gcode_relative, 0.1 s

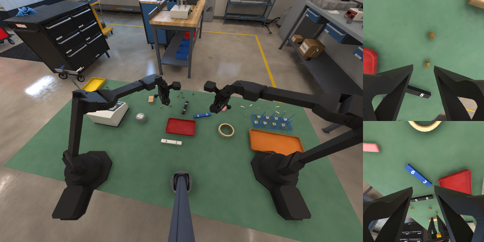R 362 -175 989, 24 25 -94, -85 53 -7, 36. L 483 95 912, 10 -16 -98, 98 20 7, 35. Head 0 55. Camera -88 0 1508, 57 0 -82, 0 -100 0

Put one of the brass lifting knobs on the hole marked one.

T1 G91 G1 X2.2 Y-8.3 Z1.9 A-0.1 B-0.1 C-0.9 S35.9
T2 G91 G1 X0.6 Y-0.6 Z-1.2 A0.0 B0.0 C-0.2 S35.1
